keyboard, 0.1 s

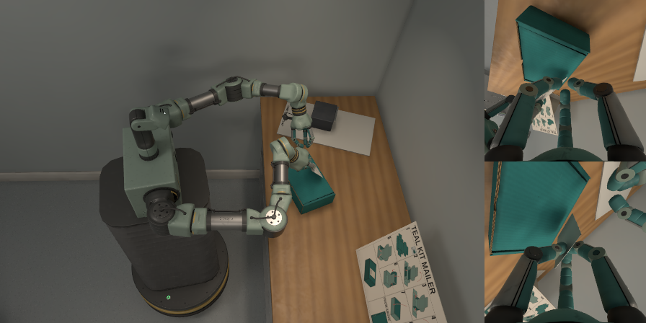R 281 1325 899, 58 78 23, 73 -62 30, 0, tips 0 -5 145, 5 5 145, -5 5 145. L 273 1330 1014, 23 88 -41, 29 34 90, 11, tips 0 13 147, 12 -7 146, -12 -7 146. Base. Camera 2356, 0 82 57, 100 0 0

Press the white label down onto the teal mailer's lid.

R> a4 f7 s2 i1 l1 z40 L> d2 f3 s6
